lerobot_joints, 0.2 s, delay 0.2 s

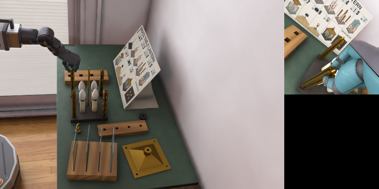R joints 13 89 27 3 -54 -4, 651 -118 988, -2 2 -100, 98 -18 -2, 0, tips 16 35 122, 16 63 122, 7 33 70, -7 29 64, -17 31 56. Torso joints 697. Base. Camera 410 -1237 1906, 38 64 -67, 91 -39 15
{"j1.pos": 13.4, "j2.pos": 89.2, "j3.pos": 27.1, "j4.pos": 3.2, "j5.pos": -53.6, "j6.pos": -3.6, "grip.pos": 0, "thumb_x.pos": 15.7, "thumb_y.pos": 35.4, "thumb_z.pos": 122.0, "index_x.pos": 15.6, "index_y.pos": 63.3, "index_z.pos": 122.4, "middle_x.pos": 7.1, "middle_y.pos": 32.7, "middle_z.pos": 69.9, "ring_x.pos": -7.4, "ring_y.pos": 28.9, "ring_z.pos": 63.8, "little_x.pos": -16.9, "little_y.pos": 30.8, "little_z.pos": 56.4, "t1.pos": 696.8, "forward.pos": 0.0, "left.pos": 0.0, "turn_left.pos": 0.0}

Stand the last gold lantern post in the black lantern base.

{"j1.pos": 13.4, "j2.pos": 88.7, "j3.pos": 27.8, "j4.pos": 3.3, "j5.pos": -53.1, "j6.pos": -3.7, "grip.pos": 0, "thumb_x.pos": 17.5, "thumb_y.pos": 49.4, "thumb_z.pos": 116.9, "index_x.pos": 16.8, "index_y.pos": 53.2, "index_z.pos": 120.5, "middle_x.pos": 7.1, "middle_y.pos": 32.8, "middle_z.pos": 69.6, "ring_x.pos": -7.7, "ring_y.pos": 29.1, "ring_z.pos": 62.8, "little_x.pos": -16.8, "little_y.pos": 30.8, "little_z.pos": 56.5, "t1.pos": 696.9, "forward.pos": 0.0, "left.pos": 0.1, "turn_left.pos": 0.0}
